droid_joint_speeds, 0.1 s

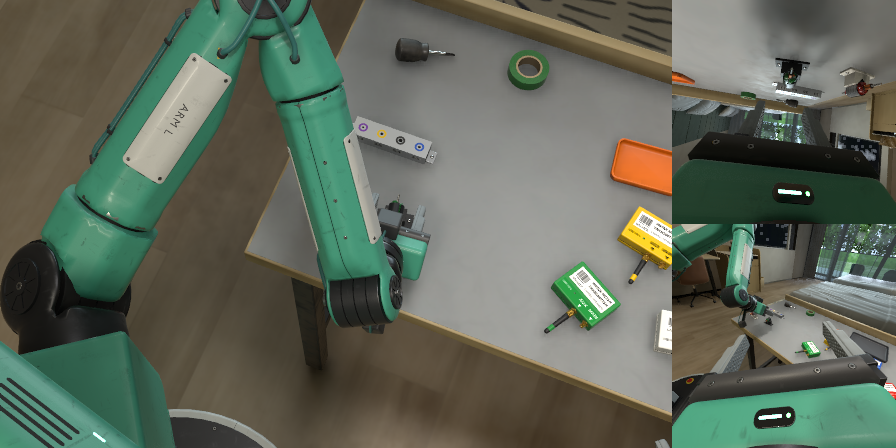R joints 49 21 -15 99 107 -82 126, 592 -83 267, -6 99 -15, 96 10 28, 110. L joints -55 146 39 134 -115 98 -27, 489 330 86, 41 71 -57, -86 51 1, 55. Torso joints 502. Camera 302 -137 1231, 8 38 -92, 97 -24 -1

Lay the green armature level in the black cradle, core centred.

[0.00, 0.00, 0.00, -0.01, 0.00, 0.00, 0.00, 0.00, 0.27, 0.03, 0.19, 0.24, 0.05, -0.01, -0.28, 0.50, -0.001]
